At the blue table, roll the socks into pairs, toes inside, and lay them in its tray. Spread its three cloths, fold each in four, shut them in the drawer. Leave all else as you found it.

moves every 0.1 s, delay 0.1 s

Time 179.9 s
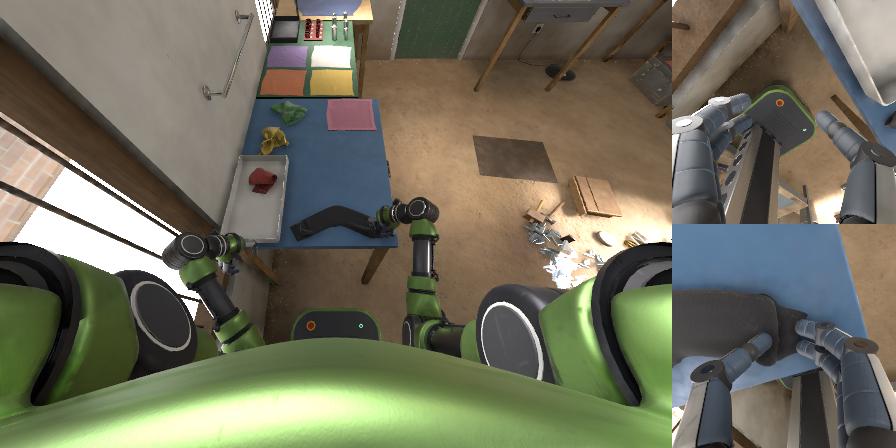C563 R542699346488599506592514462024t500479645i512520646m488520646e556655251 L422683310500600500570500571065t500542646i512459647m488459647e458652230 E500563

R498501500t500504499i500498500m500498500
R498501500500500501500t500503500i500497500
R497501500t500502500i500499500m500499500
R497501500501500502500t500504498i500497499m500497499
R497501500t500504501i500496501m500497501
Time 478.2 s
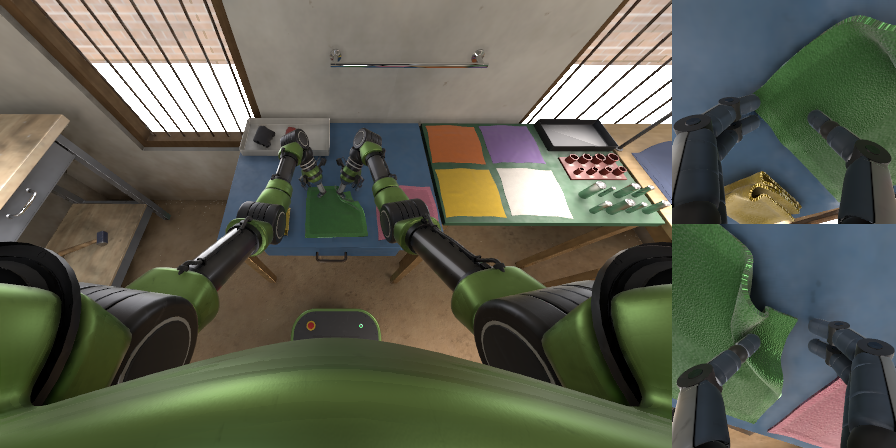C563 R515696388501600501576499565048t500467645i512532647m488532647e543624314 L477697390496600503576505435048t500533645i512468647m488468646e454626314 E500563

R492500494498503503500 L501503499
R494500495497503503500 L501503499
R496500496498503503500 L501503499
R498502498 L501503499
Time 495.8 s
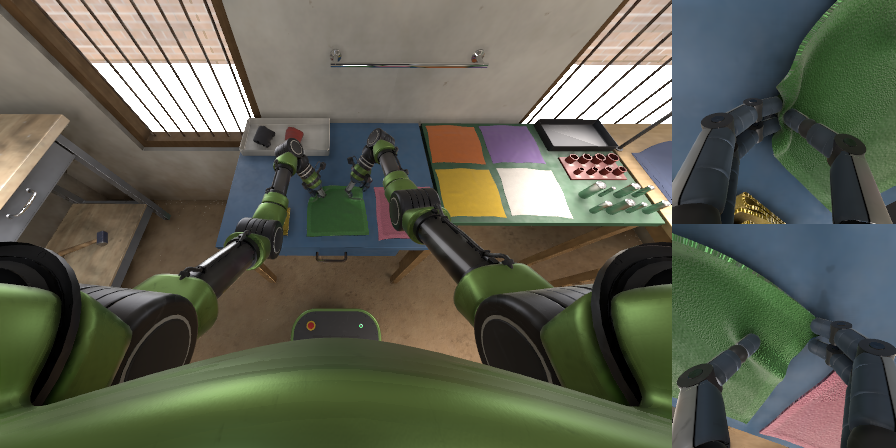C563 R524698390495600497580506560050t500467645i512535647m488532646e548619319 L482699387513599511574497433001t500508643i512490645m488491645e452633307 E500563

R496496495502497497500i500497499
R496498495503496497500i500496499
R496499495503495496500
R496500495503495496500t500501500i500497500
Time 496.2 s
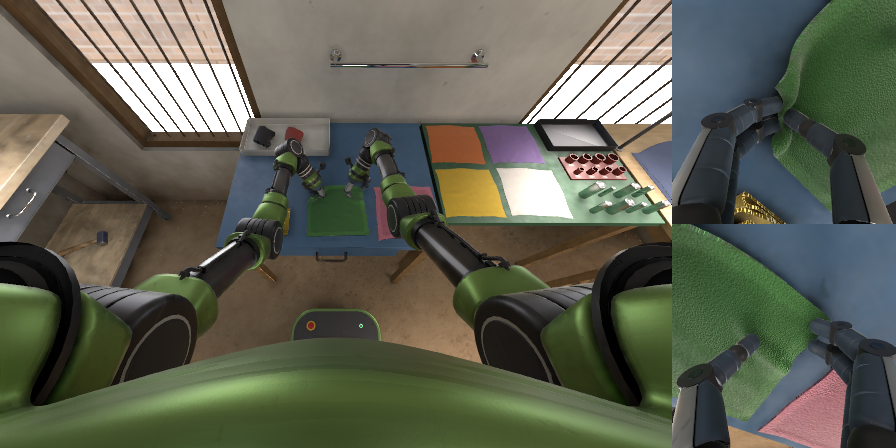C563 R522697389498600500578502563049t500467645i512534646m488532646e547623317 L482699386513599511574497433001t500508643i512490645m488491645e452633307 E500563

R497501496503495496500t500503500m500498500
R498501497503496497500t500501500i500499500m500499500
R499504498502497498500
R500507498t500499500
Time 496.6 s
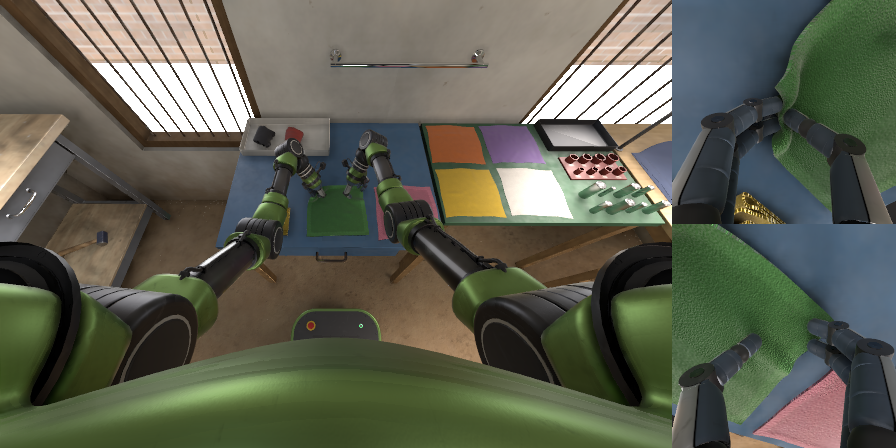C563 R522698388503600503574496567046t500468646i512532646m488531646e545625314 L482699386513599511574497433001t500508643i512490645m488491645e452633307 E500563

R500506498
hold
R501502498
hold
hold
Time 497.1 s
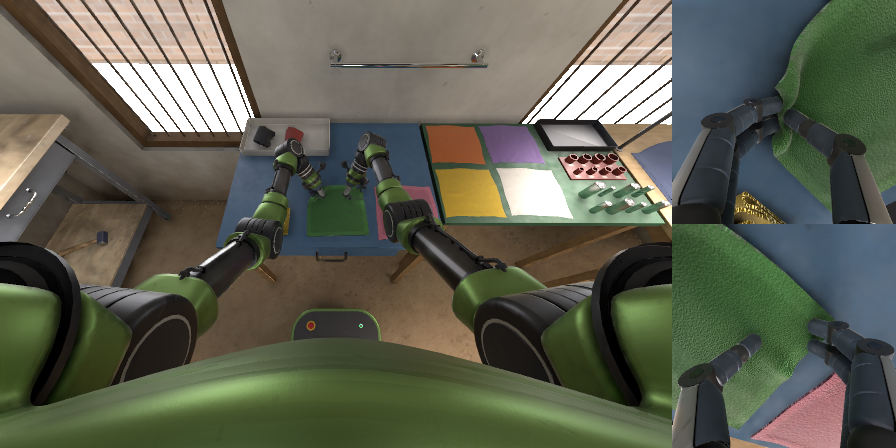C563 R521699388503600503573496568046t500468645i512532646m488531646e545625315 L482699387513599511574497433001t500508643i512490645m488491645e452633307 E500563

R500502498501500499500t500502500i500498500m500499500
R499502497t500507499i500495499m500495499
R498502496502500498500t500512497i500491498m500491498
R498502496t500513497i500490498m500490498
R498502496502500498500t500511498i500491499m500491499
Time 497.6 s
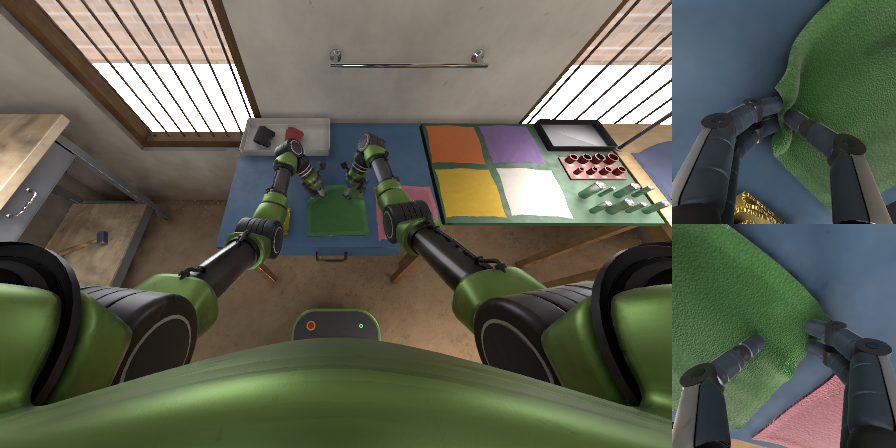C563 R521699388504600504573495568037t500473644i512527646m488527646e545626314 L482699387513599511574497433001t500508643i512490645m488491645e452633307 E500563

R498500496502500498500t500508499i500493499m500493499
R498500496502500498500t500506499i500494499m500493499
R498500496502500498500t500505499i500494499m500494499
R498500496502500498500t500502500i500497500m500497500
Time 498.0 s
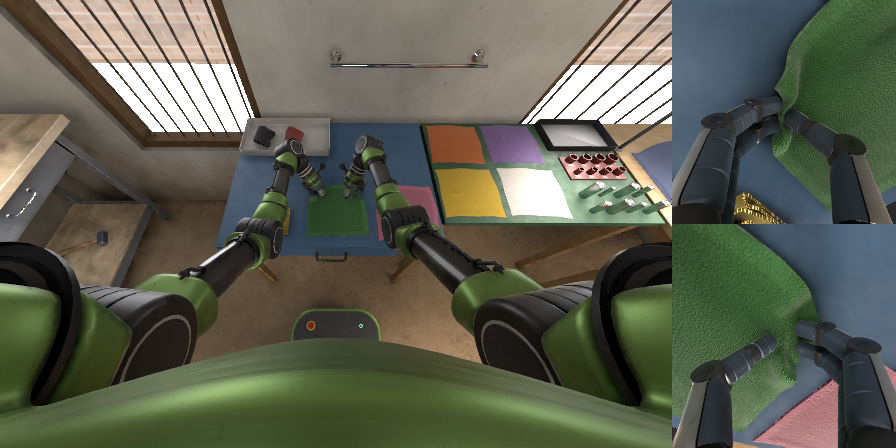C563 R520700387506600506573492568016t500485642i512518644m488518644e544628311 L482699387513599511574497433001t500508643i512490645m488491645e452633307 E500563

R498500497502500498500t500499502i500500501m500500501
Rt500497503
R499500498t500496503i500502502m500501502
Rm500501501
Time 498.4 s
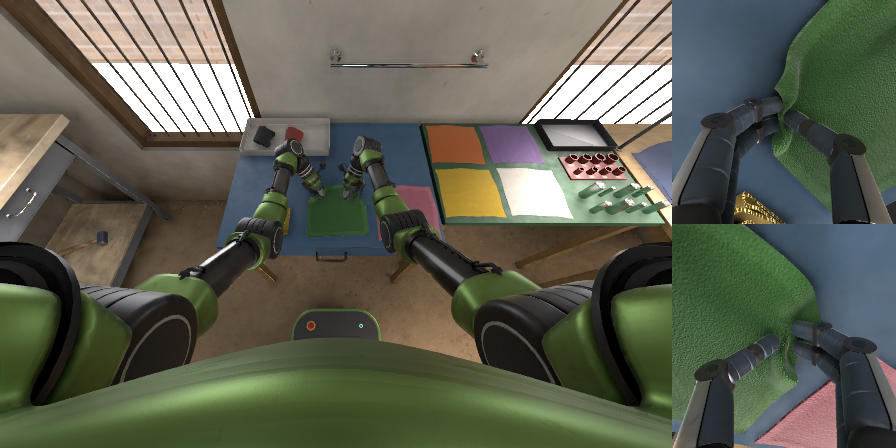C563 R520700387508599508573489568012t500487642i512516645m488516645e544629309 L482699387513599511574497433001t500508643i512490645m488491645e452633307 E500563

hold
hold
R499502497499500501500t500496502
R498502497
R498502496t500495502
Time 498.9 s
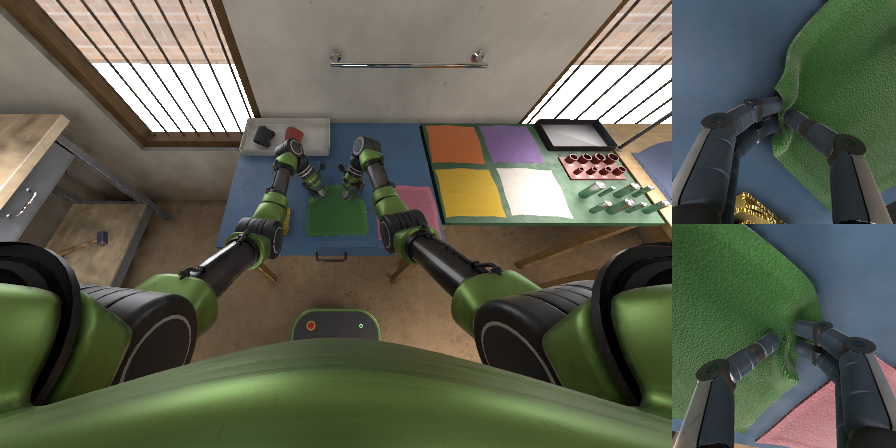C563 R519700386508599508573489568014t500487643i512518646m488517646e543629310 L482699387513599511574497433001t500508643i512490645m488491645e452633307 E500563

R497502495500500500500t500496503i500498501m500499501
R497502495501500499500t500500501i500497500m500498500
R497502495502500498500t500505499i500493498m500494498
R497502495502500498500t500509496i500490496m500490496
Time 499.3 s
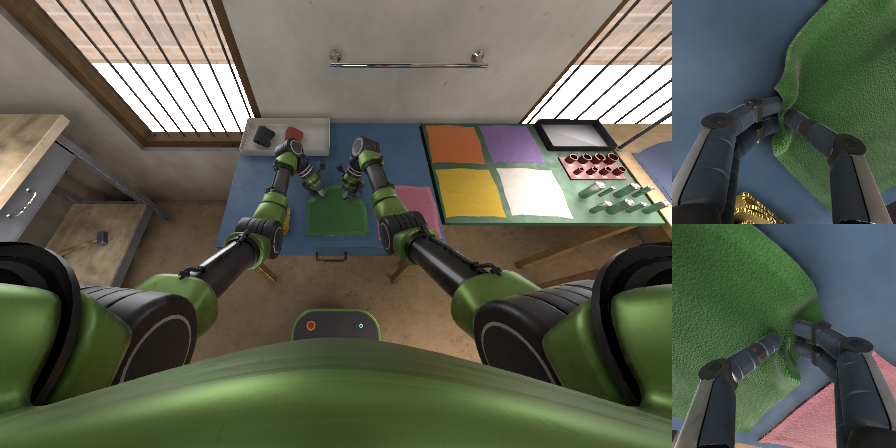C563 R518700386508599508573488568011t500489643i512516647m488517646e543630309 L482699387513599511574497433001t500508643i512490645m488491645e452633307 E500563

R498502496502500498500t500507497i500491497m500491497
R499501497
Ri500496499m500496499
Rt500502500
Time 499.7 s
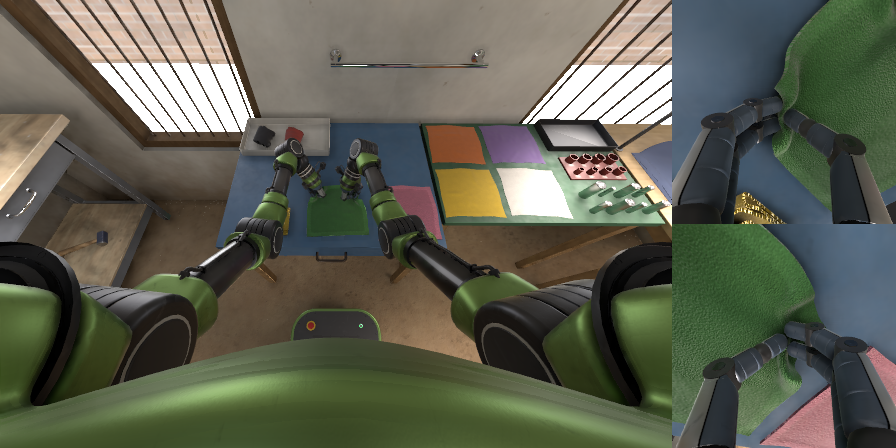C563 R518700385510599510572486567000t500495641i512509644m488510644e543632307 L482699387513599511574497433001t500508643i512490645m488491645e452633307 E500563

Rm500496499
Rt500503499i500496499
Rm500495499
Rt500504499i500496499
hold
Ri500496498m500495498
Rt500504499i500495498m500494498
hold
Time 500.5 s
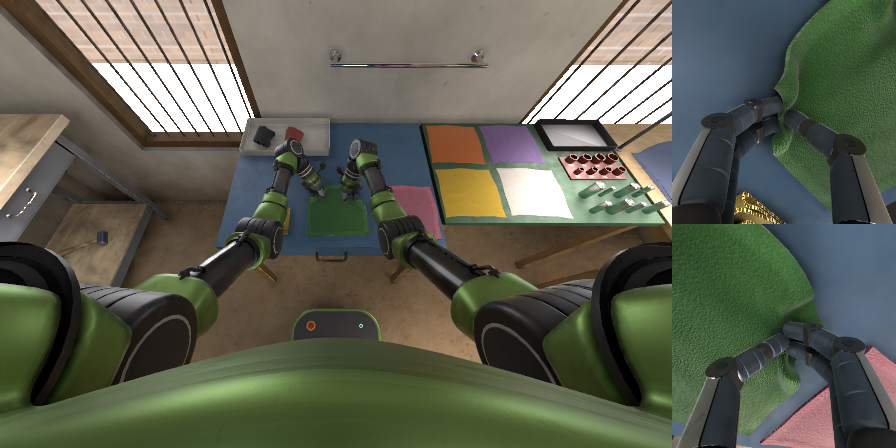C563 R518700385510599510572485567000t500496641i512507644m488509645e543632306 L482699387513599511574497433001t500508643i512490645m488491645e452633307 E500563

hold
Rm500494498
Rt500504498
Ri500496499m500493498
hold
R501498498501500502500 L500497498501501499500
R501495497502499505500 L500496497502501499500
R502493497503499507500 L500494496503501499500
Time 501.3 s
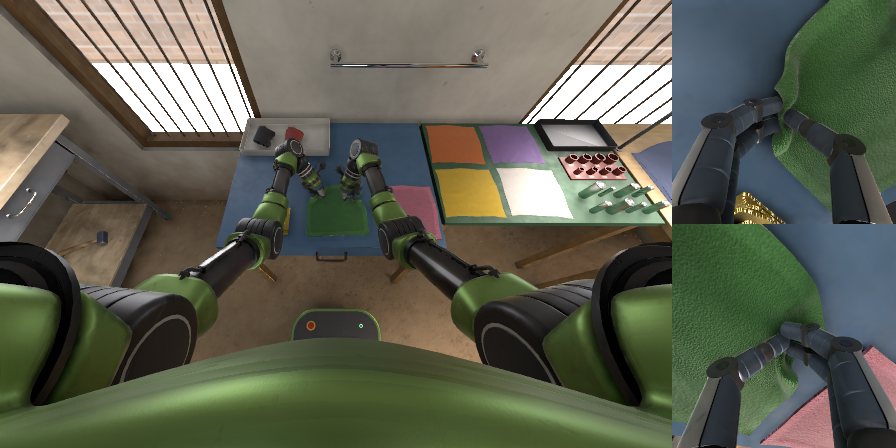C563 R518700385509599511572486567000t500497641i512505644m488508645e543632306 L482698386514598511573497432001t500508643i512490645m488491645e452633307 E500563

R502491497504498509500t500505499 L500493496504501499500
R503490497504498510500 L500492496504502499500
R503490497504498511500i500496499m500495498 L500492495504502499500
R502490497504498511500t500505498i500495499 L500492496504502499500
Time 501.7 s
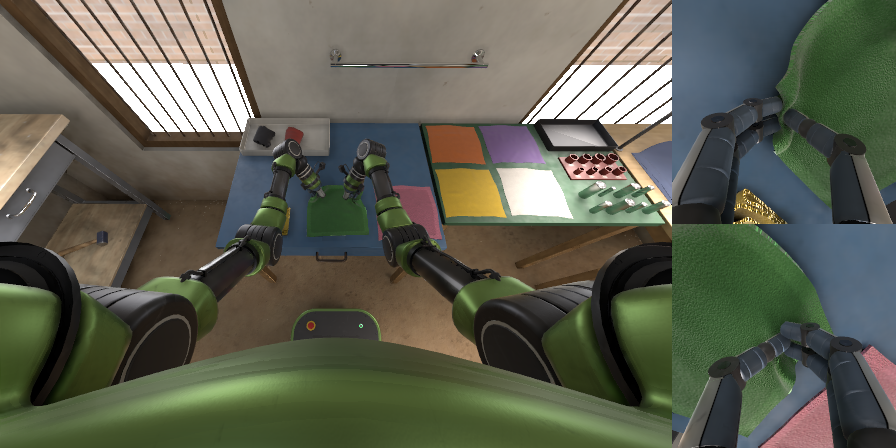C563 R518697384498599515572491568000t500498642i512505644m488506645e546636302 L482696385515598515572499431001t500508643i512490645m488491645e451636303 E500563

R502490497504498510500m500494498 L500492496504502499500
R502491496504498509500 L500493496504501499500
R502492497503499508500t500505498i500494498 L500494497503501500500
R501495498502499505500t500506498 L500496497502501500500
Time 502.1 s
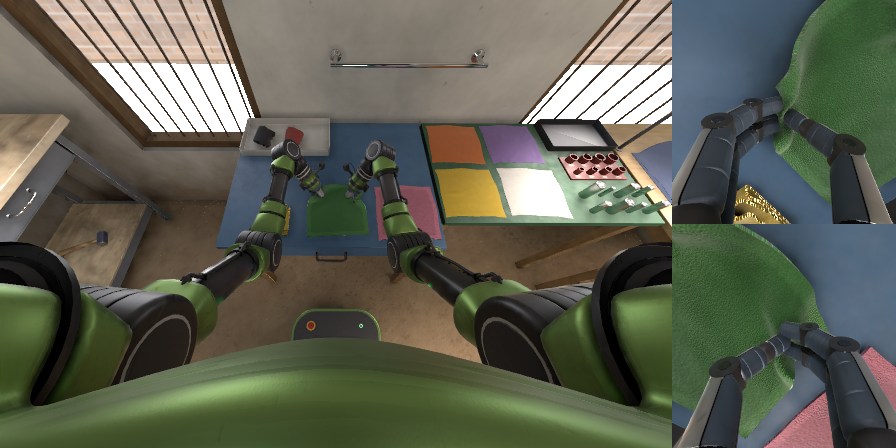C563 R518694383486597520571496570000t500498642i512505645m488505645e549639299 L482694385517597519571502430001t500508643i512490645m488491645e451638300 E500563

R500497499
Rt500506497 L500499499
Rt500506497m500493498
hold
Rt500506497i500494497
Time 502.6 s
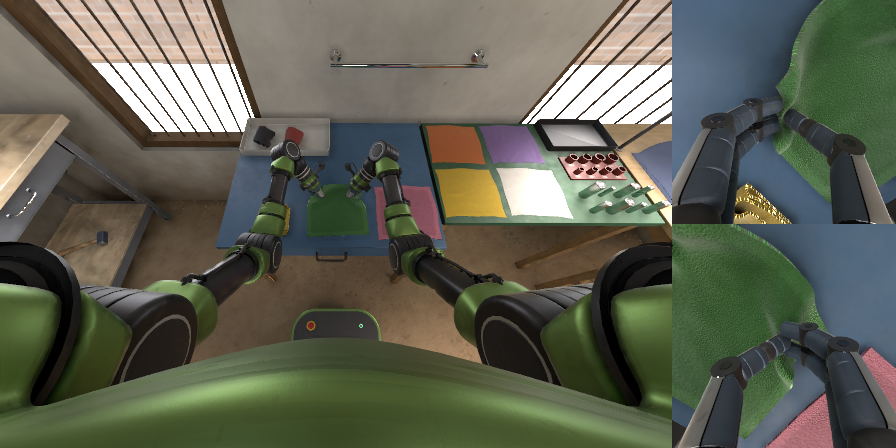C563 R518693383483596521571497570000t500498642i512505645m488505645e550640297 L482693384517596520570503429001t500508643i512490645m488491645e451639299 E500563

Rt500507497i500493497
hold
R500500499
Rm500493497
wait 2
R501499500499501499500
R501499501498502498500t500503498i500496498m500496498
R502498502497503497500t500494501i500504500m500503500
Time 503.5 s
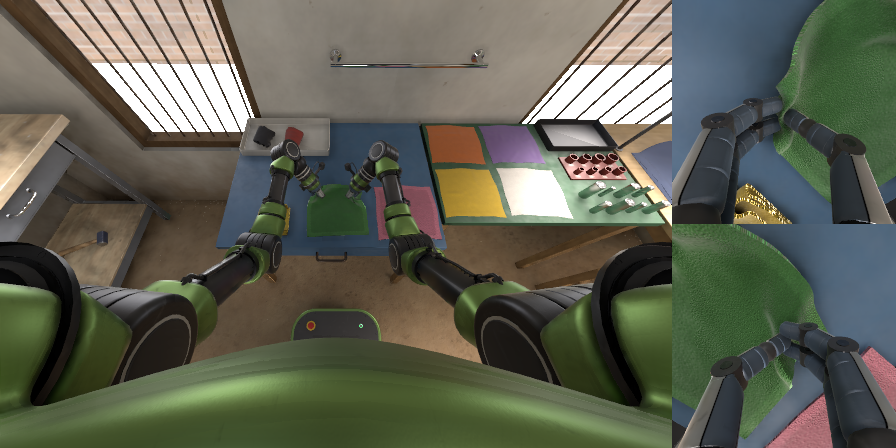C563 R519693383484597520571497570000t500498643i512505645m488505646e550640298 L482693384517596520570503429001t500508643i512490645m488491645e451639299 E500563

R502498503497503497500t500490503i500506502m500506501
R503498503496504496500t500485503i500511502m500511501
R503499503496504496500t500492502i500506501m500506501
R503498503496504496500t500490500i500510500m500510500
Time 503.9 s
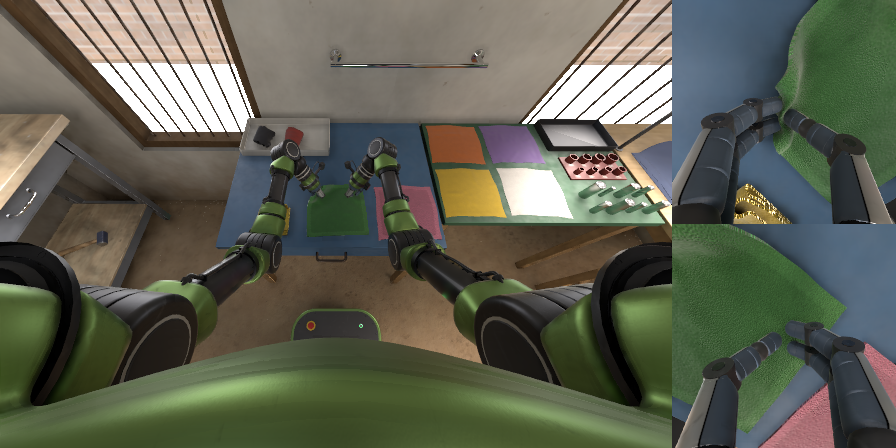C563 R520693384489598517574497567008t500487645i512512647m488512646e549638300 L482693384517596520570503429001t500508643i512490645m488491645e451639299 E500563

R503499503496504496500t500497500i500504500m500504500
R503498503495504495500t500491500i500510500m500510500
R503498503495505495500t500496500i500504500m500504500
R503498503496505495500t500491500i500509500m500509500
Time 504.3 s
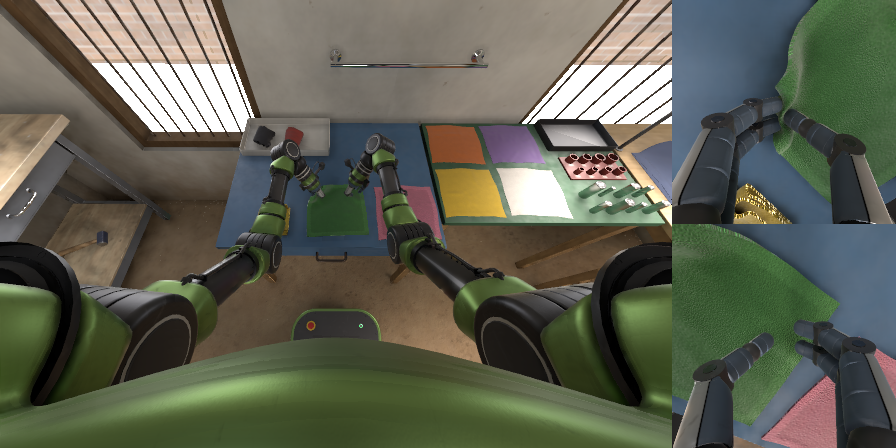C563 R521693386494599511577497563024t500479646i512520647m488520646e548635304 L482693384517596520570503429001t500508643i512490645m488491645e451639299 E500563

R504498503496504496500t500497500i500503500m500503500
R504498503496504496500t500492500i500508500m500508500
R503499503496504496500t500497500i500504500m500504500
R503499502497503496500t500493500i500507500m500507500
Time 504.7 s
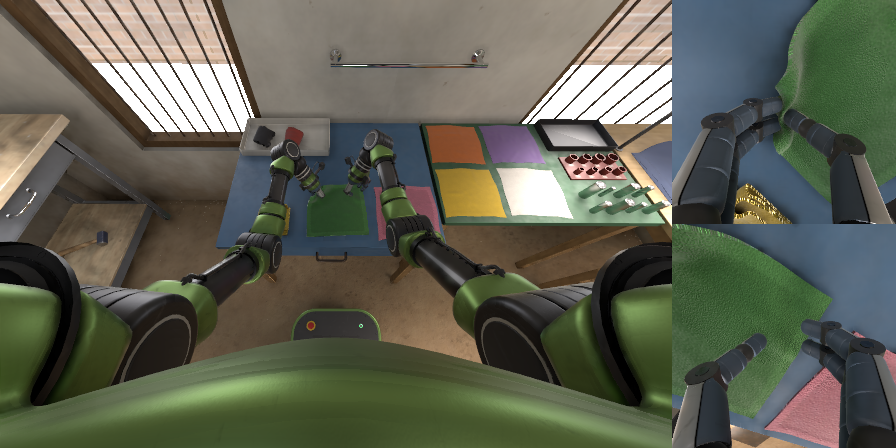C563 R522693387500600506580496559038t500472646i512527647m488527647e548632307 L482693384517596520570503429001t500508643i512490645m488491645e451639299 E500563

R502499501497503497500i500505500m500505500
hold
R501498500
hold
